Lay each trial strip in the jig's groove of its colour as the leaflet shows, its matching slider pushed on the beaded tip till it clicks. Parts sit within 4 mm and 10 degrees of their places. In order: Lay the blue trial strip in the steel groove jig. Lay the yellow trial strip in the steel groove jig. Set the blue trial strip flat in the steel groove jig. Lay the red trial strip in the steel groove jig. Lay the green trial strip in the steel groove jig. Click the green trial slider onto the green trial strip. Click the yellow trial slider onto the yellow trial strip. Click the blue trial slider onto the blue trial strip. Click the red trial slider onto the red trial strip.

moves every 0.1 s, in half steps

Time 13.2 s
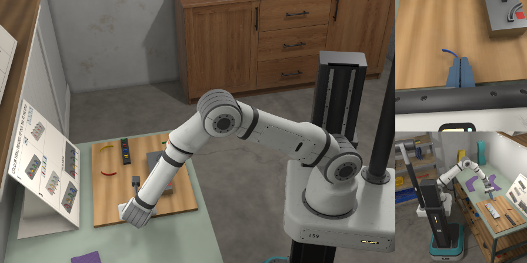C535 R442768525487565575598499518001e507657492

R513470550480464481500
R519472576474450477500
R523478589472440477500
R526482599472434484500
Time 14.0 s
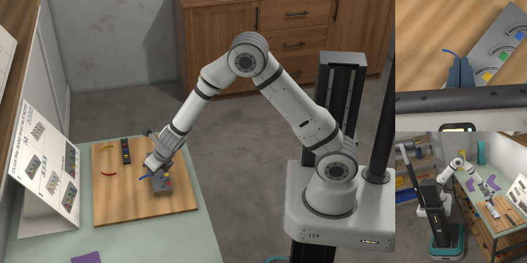C535 R450760557460587529555498583001e528634525

R521496567492454509500
R521494581495448516500
R522494592497444524500
R522498600504440532500
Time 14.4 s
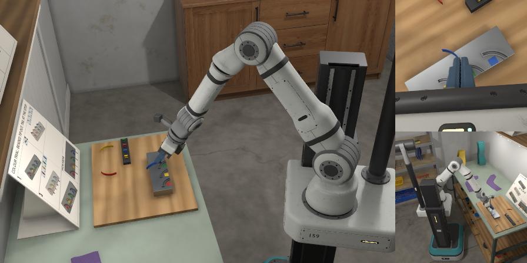C535 R455759574443582507521506598001e534634542

R526504597507440536500
R521508581508452533500
R516512558508466527500
R506508527505482515500
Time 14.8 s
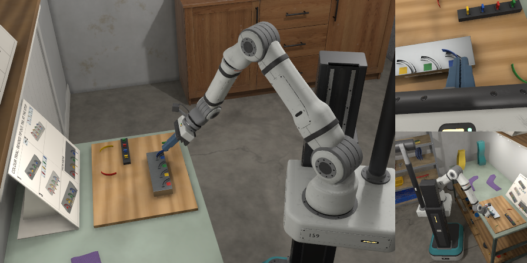C535 R460760591426567488485501599001e538643562

R502502508502494506500
hold
R500500500
hold
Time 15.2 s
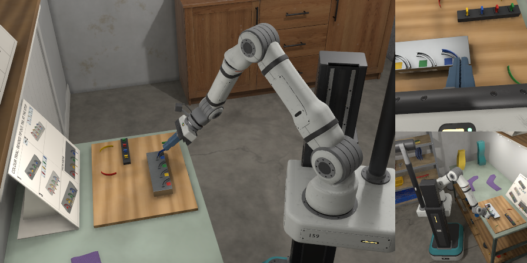C535 R460760592425565486482500598001e539644563

hold
R495506497
R492512496
R494514495
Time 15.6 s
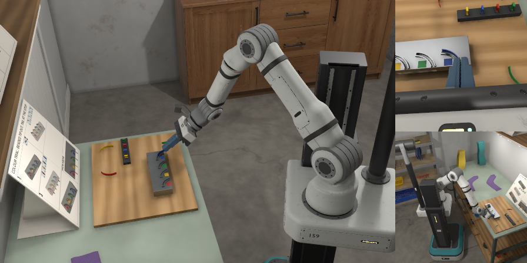C535 R459762592425565486482500598001e538645563

R499510498
R501510497
R501510497499500498515
hold
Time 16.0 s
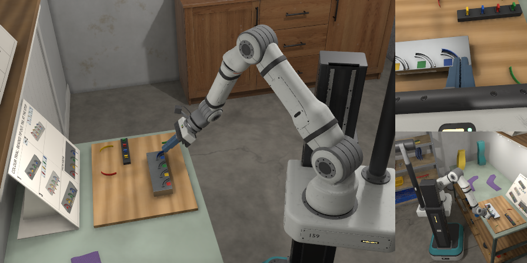C535 R459762592424564486482500598001e537646564

hold
hold
R500498500
hold
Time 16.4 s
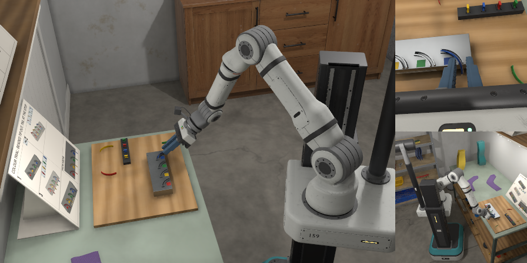C535 R459763592425565486482500598016e537646564

hold
hold
R509486501
R510472505
R482468516500504500500
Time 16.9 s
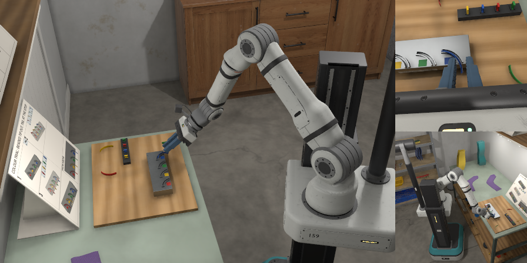C535 R460760592425565486482500598016e539644563

R444476528501508502500
R409488539499510503500
R392494544499512503500
R382502545499514503500
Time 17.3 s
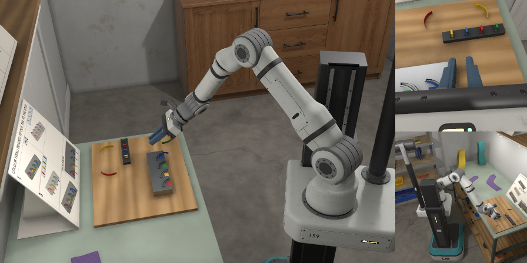C535 R443757600424564491489500599016e533649563

R381506543499516503500
R384510544501516504500
R388514543501514504500
R406520535501512502500
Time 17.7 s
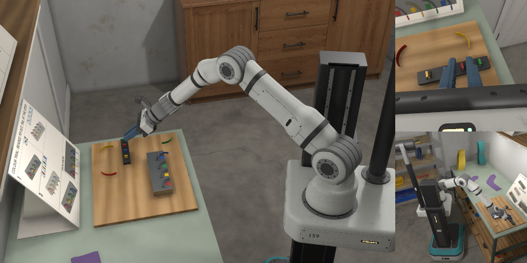C535 R419760609422563499499501600016e521664564

R432520525501510502500
R464512513
R487504504
hold
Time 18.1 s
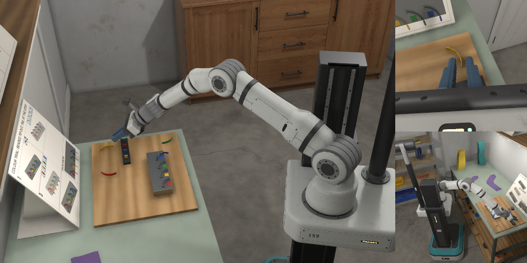C535 R409763613422562502503501600016e516673565

hold
hold
R485510500
R472520498
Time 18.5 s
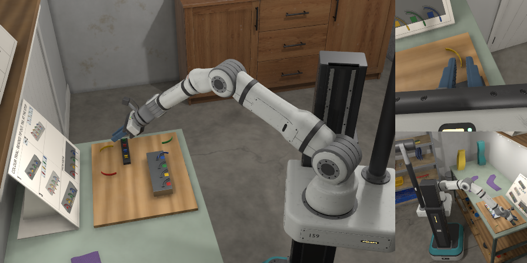C535 R408763613422562502503501600016e516674565

R470528499
R481528500
R491524499
R496516499
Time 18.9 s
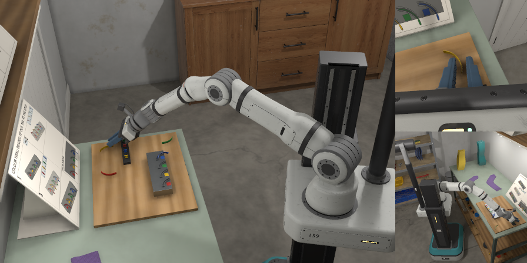C535 R404769613422562502503501600016e513682565

R500508500
hold
hold
hold
R499500498500500500484
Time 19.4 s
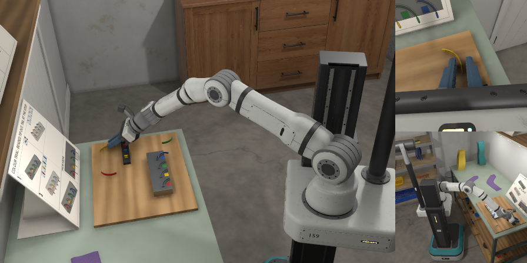C535 R404770613422562502503501600016e513682565

hold
hold
hold
hold
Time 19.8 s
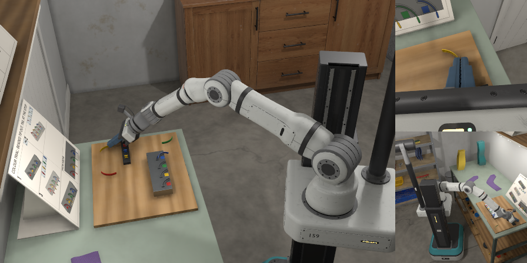C535 R404770613422562502503501600001e513682565

hold
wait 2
R500488500
R503476497
R524466482498496501500
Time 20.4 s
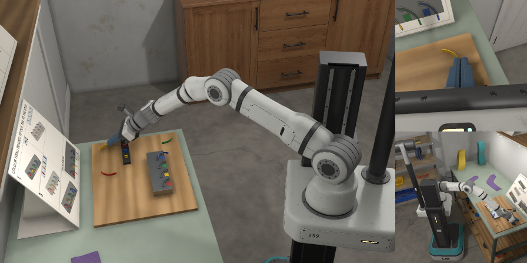C535 R404768613422562502503501600001e513680565

R548468464497492499500
R570472449497488497500
R585478436497486497500
R592482432497486499500
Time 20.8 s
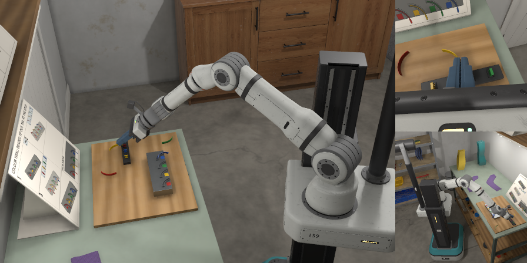C535 R417762603423563495496502600001e519664562

R595486429497486499500
R595490429497488499500
R593492429498490501500
R593494429501490502500
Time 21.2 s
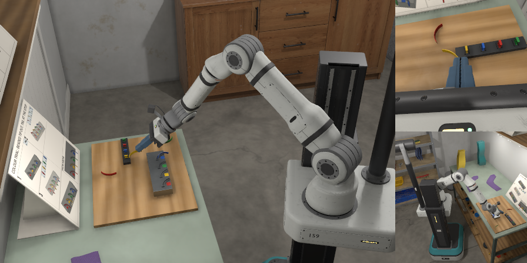C535 R437759588423562489488503599001e528649558

R593496429501490502500
R593498429501492502500
R590502432503494501500
R573510444502496499500
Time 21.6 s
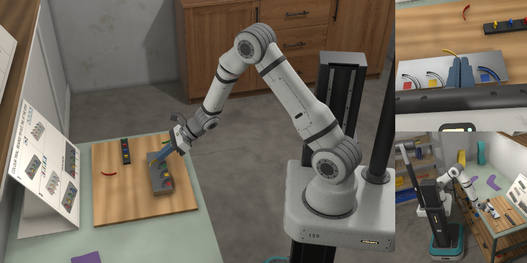C535 R457758573422561486483502599001e536639554

R553516461
R527512479499498498500
R510504493
R501502497500498500500
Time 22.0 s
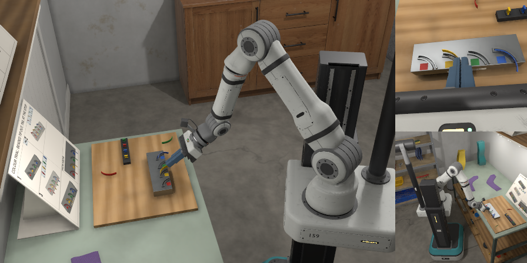C535 R464760567423562485482501598001e537638553

hold
R500500500
hold
R500500500
R500508500
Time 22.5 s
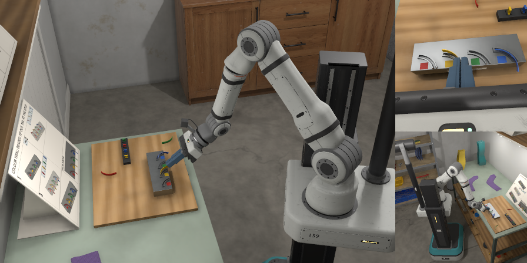C535 R464760567423562485481501598001e537638553

R500514500
R500514500
R500510500
hold
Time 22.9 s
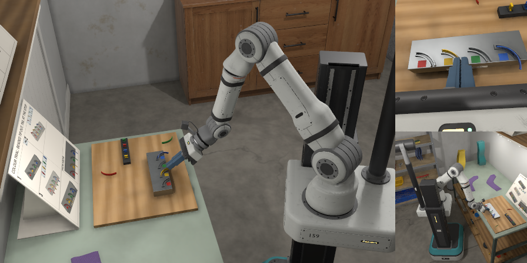C535 R464763567423562484481501598001e536640554

R500502500500500500515
hold
hold
hold
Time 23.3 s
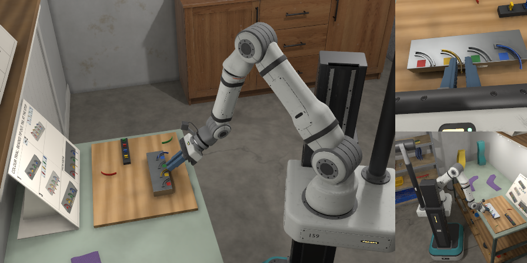C535 R464763568423562484481501598016e536640554

hold
hold
R509486501
R515472508
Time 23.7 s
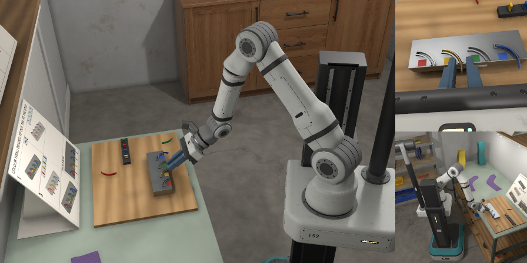C535 R465761568423562484481501598016e536639554

R513468529504500501500
R506476555511500501500
R493492580515500502500
R485508593518500503500
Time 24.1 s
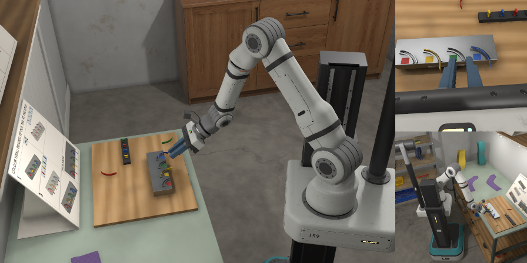C535 R465758581422562489481493598016e541637556

R483522581516500504500
R487524559511500503500
R492516530
R497504509502500499500
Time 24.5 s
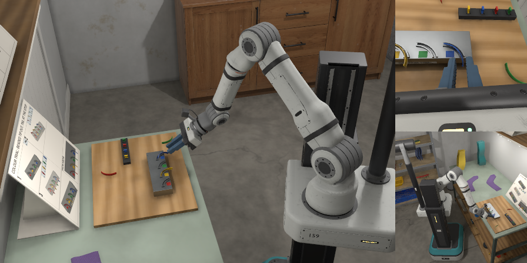C535 R463762591421561493481486597016e539643563

R500500500
hold
hold
hold
R491504499
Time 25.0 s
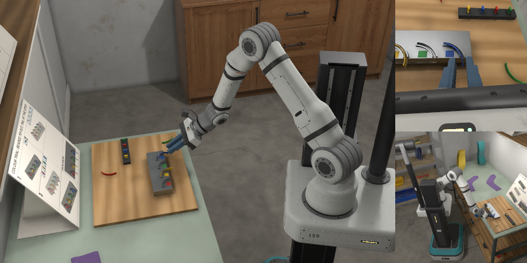C535 R463762591422562493481486597016e539643563

R481510500498500501500
R484512501
R492510502
R498506501
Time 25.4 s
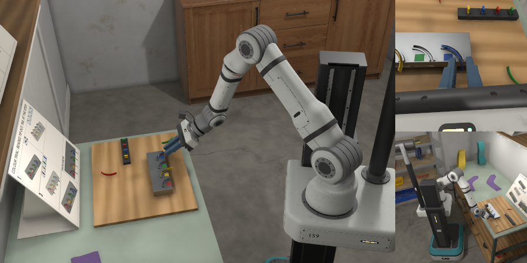C535 R460764592421561493481487597016e537646564

hold
hold
R500498500500500500484
hold
hold
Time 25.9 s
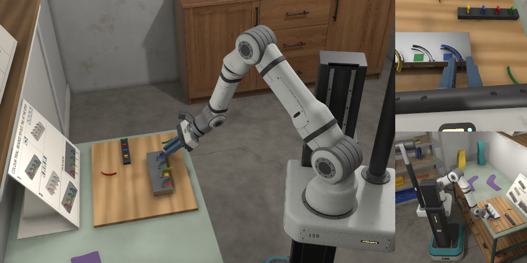C535 R460764592421561493481487597014e537646564

R500500500
hold
hold
hold
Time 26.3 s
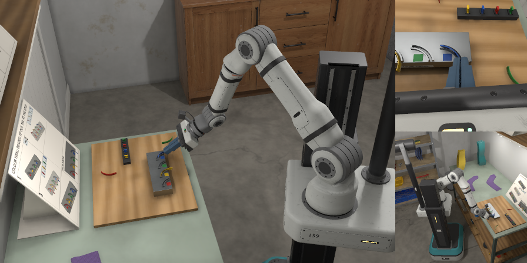C535 R460764592421561493481487597001e537646564

hold
R499498498498500488500
R498494501496502474500
R498492501496502466500
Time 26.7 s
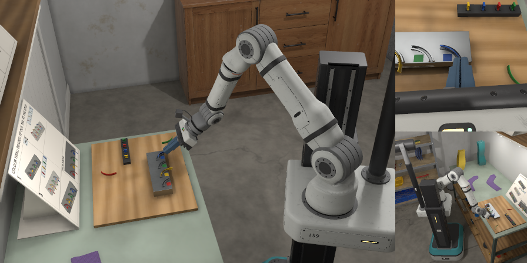C535 R460764592427568492480490598001e537644562

R498490501495502464500
R498490501496502466500
R498494501496502468500
R499496503498502473500
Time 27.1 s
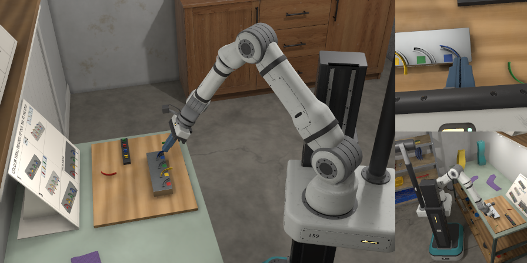C535 R460762592446584490480499598001e536642557

R501498502498502480500
hold
hold
R500500500
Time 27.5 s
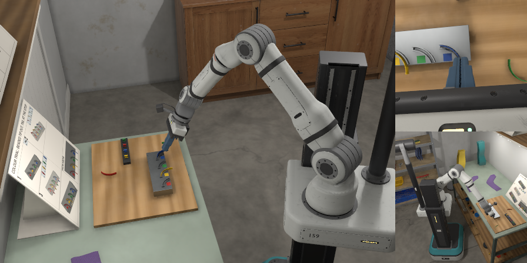C535 R460762592454588490481502598001e535642556

hold
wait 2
R501500497500502500500
R501500497500504500500
hold
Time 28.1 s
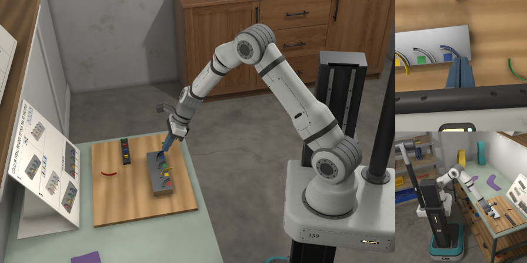C535 R460762592454588490482502598001e535642556

R500504500
R500506500
R500508500
R500506500
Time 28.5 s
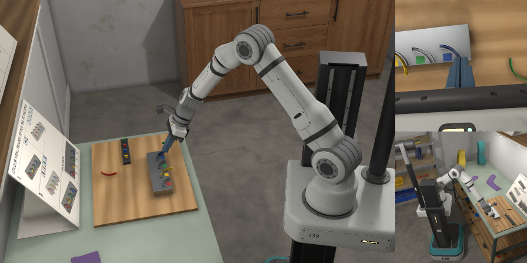C535 R460763592454588490482501598001e534642556

R500504500
hold
R499502498500500500515
hold
R500500500
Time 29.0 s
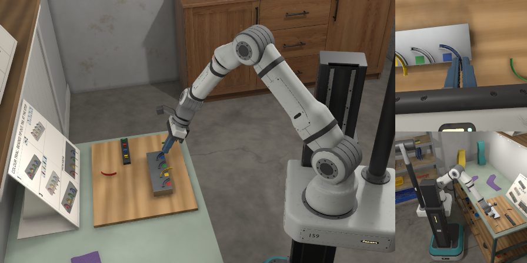C535 R460764592454588490482502598009e534643557

hold
hold
hold
R504486501
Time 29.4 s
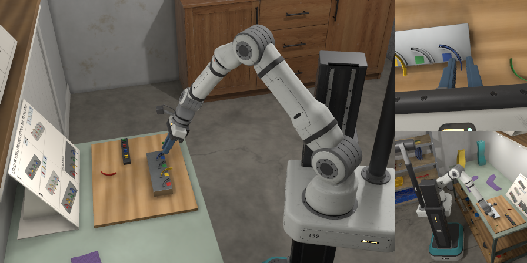C535 R460764592454588490482502598016e534643557

R506472498
R484468488500494506500
R455474476498488513500
R424484465495484518500
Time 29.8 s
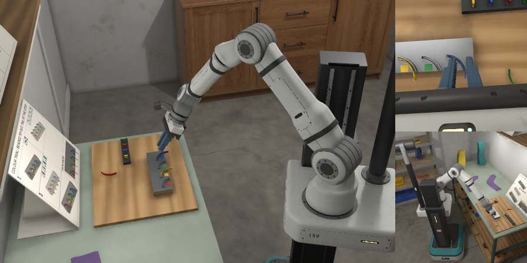C535 R454758589449585487477501597016e535641555

R407492456493480523500
R400500454491478526500
R400506454491480526500
R400510455491480526500
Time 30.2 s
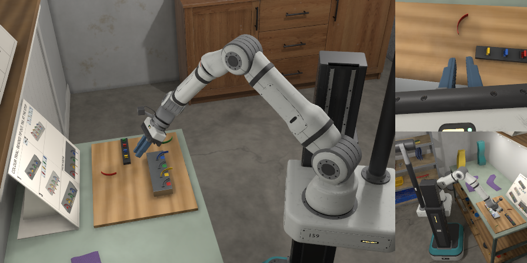C535 R433758579438574473462501593016e526649555

R405514456491480524500
R425518467491484519500
R447520477492490515500
R473512487
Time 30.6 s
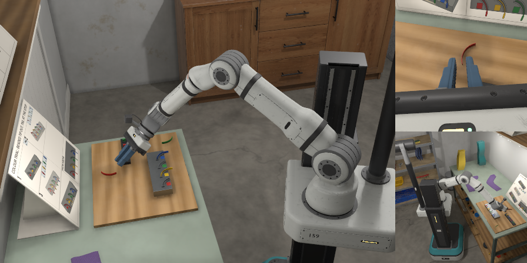C535 R418762573432564463453501588016e517662556

R490504495499498503500
R499498498
hold
hold
hold
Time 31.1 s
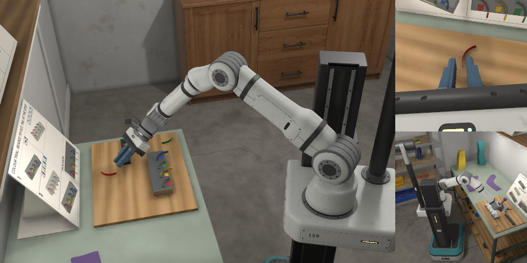C535 R418762572432563462452501588016e516663556

R487510493
R475520487501502502500
R474528485
R485526492
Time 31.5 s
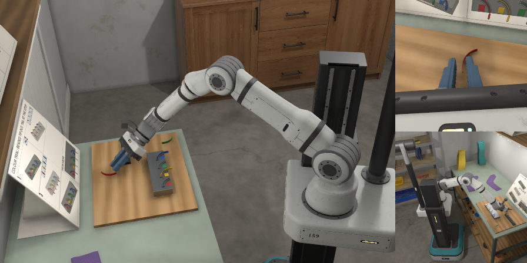C535 R414766570432563463453501588016e513666556

R493522498
R497518499
hold
hold
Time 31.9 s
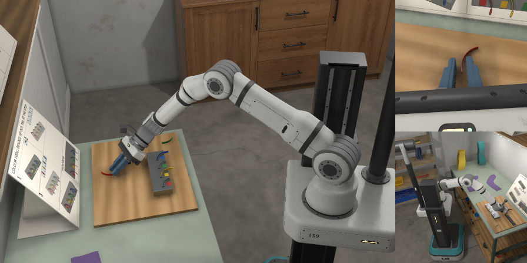C535 R413770570432563463453501588016e512669556

R500500500
R500500500500500500484
hold
hold
hold
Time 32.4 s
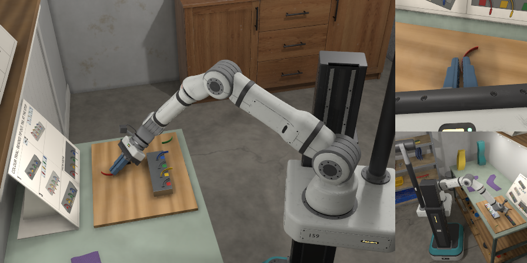C535 R413770570432563463453501588002e512669556

hold
hold
hold
hold
R500488500
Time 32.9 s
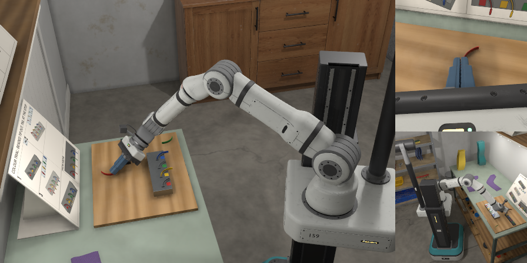C535 R413770570432563463453501588001e512669556

R502476499499504498500
R511466495498520492500
R524464488495538485500
R536468482493554477500
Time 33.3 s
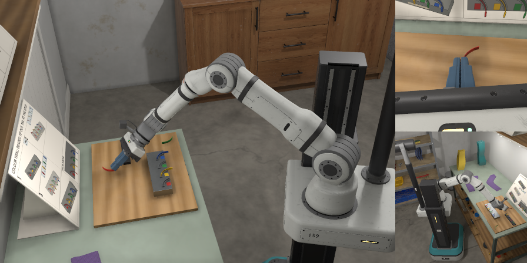C535 R415763569431566472466505594001e515660552

R547474481492564473500
R552480478492568475500
R556484477495570478500
R556486477499570482500
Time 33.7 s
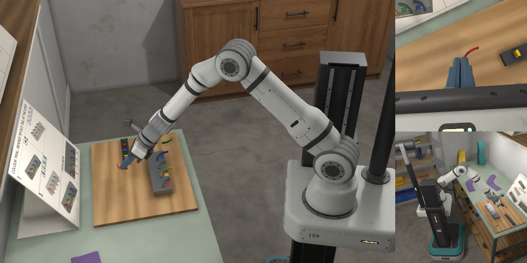C535 R426759565437577501516512598001e521644539

R556488477501570483500
R557492474504572486500
R557494474506574492500
R559494475509574495500
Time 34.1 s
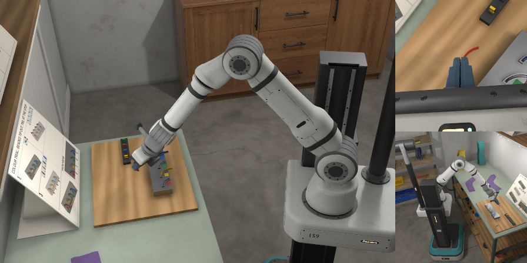C535 R438756559453582532564507576001e524637525

R559496475513572496500
R559500475516572497500
R559502473521572500500
R557506474524570503500
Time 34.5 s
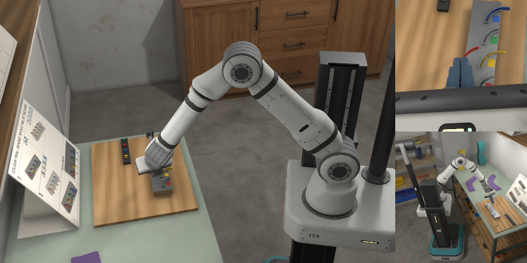C535 R451756554479577560594499534001e522638514

R555510475526568504500
R545520482526558502500
R531524486523544499500
R517518493515524500500
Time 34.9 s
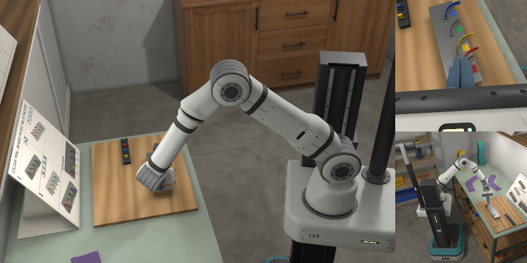C535 R461759550507565576600499492001e513646507

hold
R503500501500502500500
hold
hold
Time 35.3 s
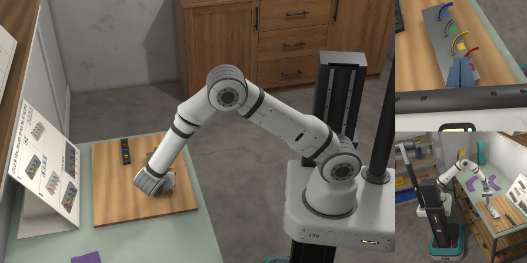C535 R462760550510563577599499488001e512648506

hold
R499508498
R499514498
R497514499
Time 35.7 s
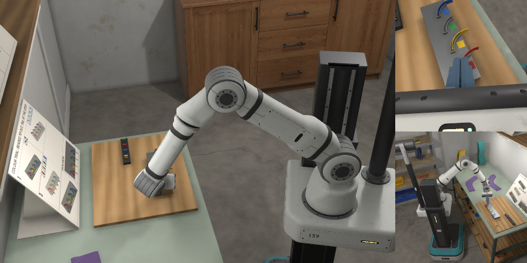C535 R462762549510563577599499488001e511649506

R498510501500498500500
R500506500
R500502500500500500515
hold
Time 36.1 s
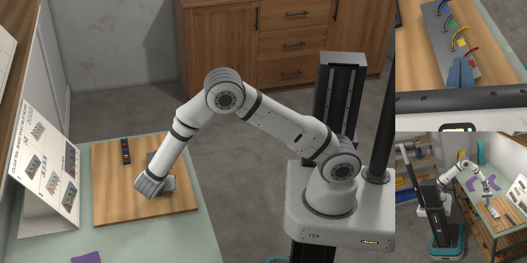C535 R461763549509563577599499489001e510650506

hold
hold
hold
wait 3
R500486494
